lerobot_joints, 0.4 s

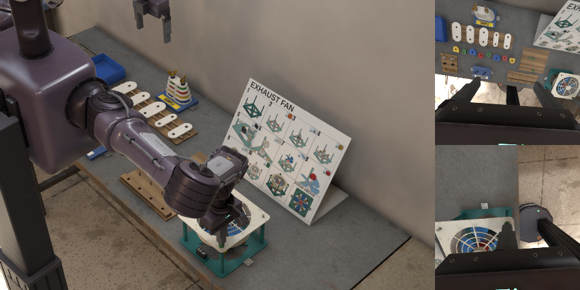R joints 79 101 -113 125 -59 -17 23, 251 -402 148, 0 0 -100, -100 7 0, 0. L joints 136 20 -124 90 -75 42 153, 510 114 467, 0 0 -100, 0 -100 0, 110. Torso joints 924. Base. Camera -576 -1173 1452, 55 52 -65, 68 -73 -1
{"right_j1.pos": 78.5, "right_j2.pos": 101.1, "right_j3.pos": -113.5, "right_j4.pos": 125.2, "right_j5.pos": -59.1, "right_j6.pos": -17.4, "right_j7.pos": 23.0, "right_grip.pos": 0, "left_j1.pos": 135.7, "left_j2.pos": 19.7, "left_j3.pos": -123.7, "left_j4.pos": 90.2, "left_j5.pos": -75.1, "left_j6.pos": 42.2, "left_j7.pos": 153.1, "left_grip.pos": 100, "t1.pos": 923.6, "forward.pos": 0.0, "left.pos": 0.0, "turn_left.pos": 0.0}

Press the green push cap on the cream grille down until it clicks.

{"right_j1.pos": 77.3, "right_j2.pos": 99.3, "right_j3.pos": -114.8, "right_j4.pos": 123.1, "right_j5.pos": -56.3, "right_j6.pos": -17.6, "right_j7.pos": 22.2, "right_grip.pos": 0, "left_j1.pos": 135.6, "left_j2.pos": 19.2, "left_j3.pos": -123.8, "left_j4.pos": 89.6, "left_j5.pos": -75.1, "left_j6.pos": 42.4, "left_j7.pos": 153.0, "left_grip.pos": 100, "t1.pos": 923.4, "forward.pos": -0.1, "left.pos": -0.1, "turn_left.pos": 0.0}
